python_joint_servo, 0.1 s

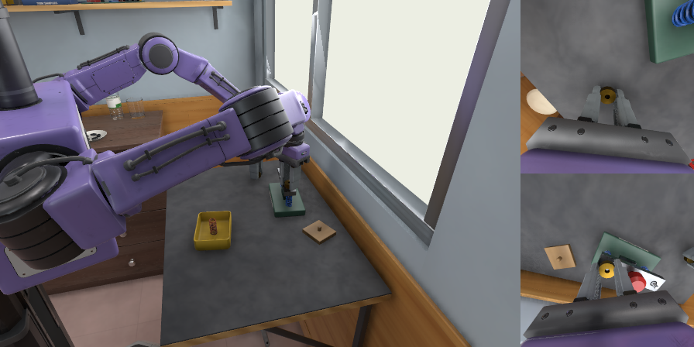R joints 106 8 60 65 91 87 -165, 584 -30 101, 0 0 -100, -16 99 0, 26. L joints 117 -6 2 70 16 -54 146, 602 193 17, 0 0 -100, -80 -60 0, 26. Torso joints 716. Base. Camera 143 -639 558, 43 75 -50, 86 -50 -2
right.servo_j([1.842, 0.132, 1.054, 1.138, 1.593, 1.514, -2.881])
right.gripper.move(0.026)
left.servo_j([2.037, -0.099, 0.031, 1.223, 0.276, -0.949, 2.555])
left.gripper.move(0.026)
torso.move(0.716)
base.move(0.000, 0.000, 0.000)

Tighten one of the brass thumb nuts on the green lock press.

right.servo_j([1.851, 0.124, 1.034, 1.136, 1.619, 1.502, -2.482])
right.gripper.move(0.015)
left.servo_j([2.035, -0.099, 0.031, 1.221, 0.276, -0.950, 2.555])
left.gripper.move(0.015)
